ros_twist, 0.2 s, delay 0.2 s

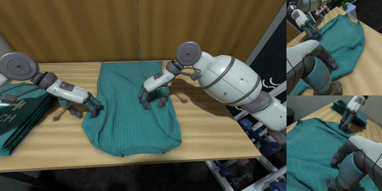R 614 -70 30, -10 0 -100, 0 100 0, 37, tips 22 29 153, 30 86 155, 6 87 154. L 579 229 28, 2 -1 -100, -4 100 -1, 38, tips 21 -28 153, 30 -87 155, 6 -87 154. Base. Head -3 44. Camera 260 -4 431, 72 -4 -70, -5 -100 0

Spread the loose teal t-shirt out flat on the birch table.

right_twist: {linear: {x: 0.000, y: 0.000, z: -0.005}, angular: {x: 0.00, y: 0.00, z: 0.00}}
right_gripper: {position: 0.037}
right_thumb: {thumb_x: 0.000, thumb_y: 0.000, thumb_z: 0.000}
right_index: {index_x: 0.000, index_y: 0.000, index_z: 0.000}
right_middle: {middle_x: 0.000, middle_y: 0.000, middle_z: 0.000}
left_twist: {linear: {x: 0.000, y: 0.000, z: -0.003}, angular: {x: 0.00, y: 0.00, z: 0.00}}
left_gripper: {position: 0.038}
left_thumb: {thumb_x: 0.000, thumb_y: 0.000, thumb_z: 0.000}
left_index: {index_x: 0.000, index_y: 0.000, index_z: 0.000}
left_middle: {middle_x: 0.000, middle_y: 0.000, middle_z: 0.000}
cmd_vel: {linear: {x: 0.000, y: 0.000}, angular: {z: 0.00}}
head: {pan: 0.00, tilt: 0.00}
